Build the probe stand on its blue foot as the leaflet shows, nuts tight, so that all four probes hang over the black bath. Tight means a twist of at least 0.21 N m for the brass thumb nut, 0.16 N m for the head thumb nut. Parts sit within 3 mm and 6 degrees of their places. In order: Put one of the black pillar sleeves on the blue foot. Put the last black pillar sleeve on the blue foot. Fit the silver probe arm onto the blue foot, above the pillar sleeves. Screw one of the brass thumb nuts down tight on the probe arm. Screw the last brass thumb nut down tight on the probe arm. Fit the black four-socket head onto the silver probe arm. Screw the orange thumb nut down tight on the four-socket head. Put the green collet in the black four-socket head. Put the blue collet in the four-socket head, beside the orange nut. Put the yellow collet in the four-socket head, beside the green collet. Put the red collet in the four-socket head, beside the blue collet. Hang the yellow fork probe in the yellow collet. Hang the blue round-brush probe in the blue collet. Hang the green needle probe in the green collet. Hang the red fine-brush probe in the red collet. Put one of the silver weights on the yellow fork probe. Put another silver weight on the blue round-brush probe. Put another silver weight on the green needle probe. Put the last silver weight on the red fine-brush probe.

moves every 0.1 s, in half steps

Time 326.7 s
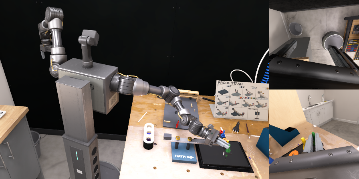C530 R643728482580518443442501419009e568700582 L319682684500600500592500461110e361579640

R500498500
hold
hold
R500490500
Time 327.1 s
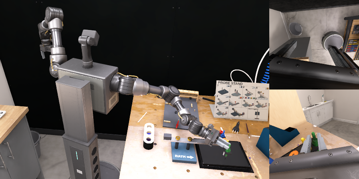C530 R643727482580518443442501419021e568700582 L319682684500600500592500461110e361579640

R500472500
R494458508507500502500
R483450520518500503500
R467456539534502505507
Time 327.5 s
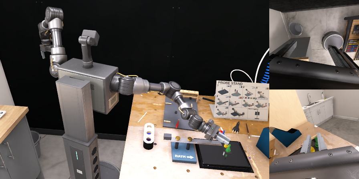C530 R641719485580524444442507419021e570693586 L319682683500600500592500461110e361579640

R452470557548502506500
R441484569559504510500e508364538
R439498573566506512500e512350511
R441506572567510514500e510348487
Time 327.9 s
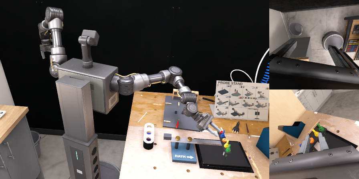C530 R629716499575550457437535430028e571667593 L319682684500600500592500461110e361579640

R439510576570512517500
R436510582569514519500
R434508586568516521500
R433508584568518524500
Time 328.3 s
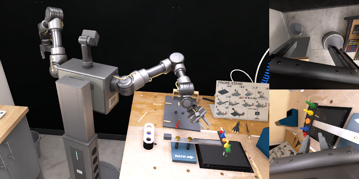C530 R615718516564574479425554461028e571639586 L319682683500600500592500461110e361579640

R431508586566518528500
R430508584564520529500
R431508583561522532500
R431508583558524534500
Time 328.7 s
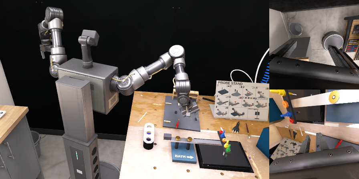C530 R601719533546588508412546498028e568623577 L319682683500600500592500461110e361579640

R433510581557524536500e491450447
R438524575553524537500e498460433
R440546568546520535500e515494437
R447570558537516531500e532534446
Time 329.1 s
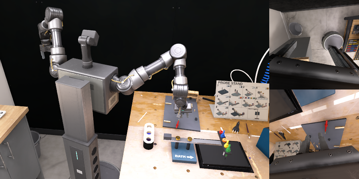C530 R588725548528590534405521525028e568616566 L319682684500600500592500461110e361579640

R459592548528514526500e542562448
R470602539521510521500
R475600532518508518500
R482580526513506512500
